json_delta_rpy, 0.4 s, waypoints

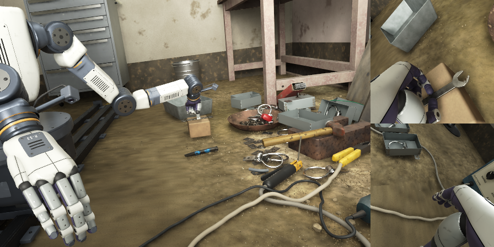R 618 -55 223, 0 0 -100, 100 0 0, 96, tips 15 -12 123, 21 106 124, 4 106 125, -13 107 122, -28 104 102. L 132 812 72, 0 0 -100, 73 -69 0, 1, tips 17 -36 107, 18 -59 108, 6 -45 63, -10 -43 56, -22 -42 50. Base. Camera 1031 -187 460, -68 68 -28, 73 67 -12

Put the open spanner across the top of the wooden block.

{"left": {"position": {"x": 0.0, "y": -0.7, "z": 23.9}, "rotation": {"roll": 0.3, "pitch": 0.1, "yaw": -0.3}, "grip": 0.09, "thumb": {"thumb_x": 0.0, "thumb_y": 5.1, "thumb_z": 0.7}, "index": {"index_x": -1.0, "index_y": -5.0, "index_z": 0.1}, "middle": {"middle_x": 0.0, "middle_y": 0.5, "middle_z": 2.5}, "ring": {"ring_x": -0.1, "ring_y": 0.9, "ring_z": 1.9}, "little": {"little_x": 0.2, "little_y": 1.0, "little_z": 2.0}}}
